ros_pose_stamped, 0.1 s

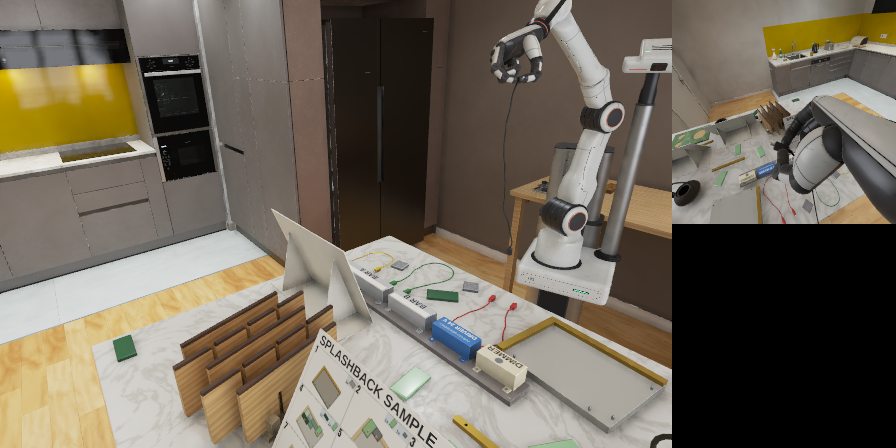R 430 -125 681, 53 35 -77, 55 -83 0, 0, tips 24 51 154, 26 80 157, 9 64 89, -14 61 79, -31 59 72. Base. Camera 1644 162 795, -73 -55 -40, -59 81 -4
pose: {position: {x: 0.4298, y: -0.1247, z: 0.6809}, orientation: {x: -0.901, y: -0.273, z: -0.324, w: 0.096}}
gripper: {position: 0.0001}
thumb: {thumb_x: 0.0245, thumb_y: 0.0507, thumb_z: 0.1542}
index: {index_x: 0.0258, index_y: 0.0802, index_z: 0.1566}
middle: {middle_x: 0.0093, middle_y: 0.0640, middle_z: 0.0893}
ring: {ring_x: -0.0144, ring_y: 0.0612, ring_z: 0.0792}
little: {little_x: -0.0315, little_y: 0.0592, little_z: 0.0721}
base: {forward: 0.0000, left: 0.0000, turn_left: 0.000}

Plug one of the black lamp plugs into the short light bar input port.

pose: {position: {x: 0.4303, y: -0.1242, z: 0.6808}, orientation: {x: -0.901, y: -0.273, z: -0.324, w: 0.096}}
gripper: {position: 0.0000}
thumb: {thumb_x: 0.0273, thumb_y: 0.0724, thumb_z: 0.1431}
index: {index_x: 0.0303, index_y: 0.0600, index_z: 0.1440}
middle: {middle_x: 0.0093, middle_y: 0.0641, middle_z: 0.0894}
ring: {ring_x: -0.0149, ring_y: 0.0610, ring_z: 0.0796}
little: {little_x: -0.0305, little_y: 0.0593, little_z: 0.0727}
base: {forward: 0.0122, left: 0.0195, turn_left: -0.013}
